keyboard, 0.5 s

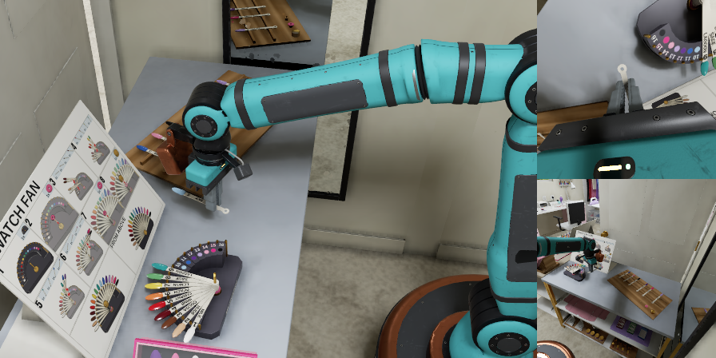R -84 870 915, 0 100 1, -49 1 -87, 8. Camera 1729, 2 66 75, 100 -3 0

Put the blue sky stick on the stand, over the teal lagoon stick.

> a9 f2 s108 x8
